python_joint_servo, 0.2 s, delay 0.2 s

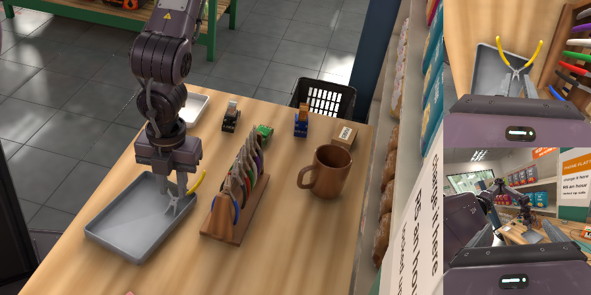R joints 0 54 29 139 -58 50 -95, 313 -111 400, -4 100 -7, 99 3 -15, 110. L joints -36 112 12 126 -60 -4 93, 346 356 54, 3 6 -100, 67 74 6, 26. Torso joints 724. Camera 964 111 729, -66 37 -65, 45 89 5
right.servo_j([-0.001, 0.938, 0.506, 2.424, -1.006, 0.867, -1.650])
right.gripper.move(0.110)
left.servo_j([-0.636, 1.948, 0.216, 2.201, -1.055, -0.074, 1.625])
left.gripper.move(0.026)
torso.move(0.724)

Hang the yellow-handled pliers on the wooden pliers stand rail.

right.servo_j([-0.001, 0.938, 0.507, 2.424, -1.007, 0.868, -1.650])
left.servo_j([-0.747, 1.960, 0.226, 2.169, -0.966, -0.123, 1.607])
